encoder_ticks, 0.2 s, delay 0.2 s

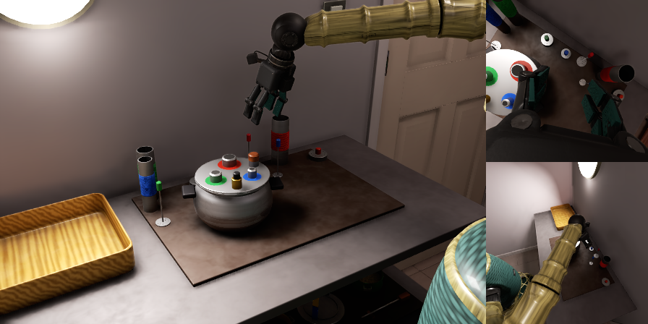R joints 146 33 47 95 120 68 41, 799 -176 246, 35 3 -94, 7 -100 -1, 71. Torso joints 403. Base. Camera -68 653 702, 67 -59 -45, -66 -75 -2
3707,2425,2588,3131,3416,2817,2520,71,403,0,0,2048

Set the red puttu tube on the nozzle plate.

3693,2453,2539,3069,3400,2817,2500,75,403,0,0,2048
